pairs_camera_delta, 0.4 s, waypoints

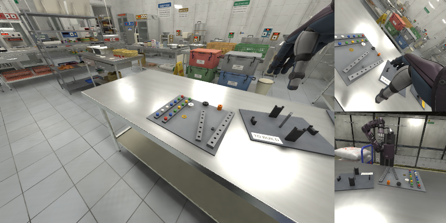R 244 -76 240, 0 81 59, 35 -55 76, 81, tips 13 -10 103, 18 89 104, 3 90 105, -11 90 102, -24 88 86. Base. Head 20 36. Camera 393, 0 -81 -59

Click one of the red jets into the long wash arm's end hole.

position x=+0 y=+0 z=+0 rotation rx=+0.0 ry=+0.0 rz=-0.1 | base forward=+43 left=-27 turn_left=+14.1
